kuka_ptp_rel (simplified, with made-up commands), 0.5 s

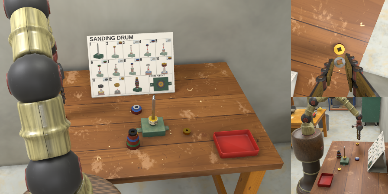R joints -24 29 30 80 0 41 -10, 608 255 896, 0 0 -100, -55 83 0, 28. Torso joints 256. Camera -368 -258 1783, 76 10 -64, 13 -99 1

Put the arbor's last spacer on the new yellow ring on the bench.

PTP_REL {A1 0.25, A2 0.78, A3 2.33, A4 1.43, A5 -0.01, A6 -4.49, A7 -0.48}
GRIP(18.3)
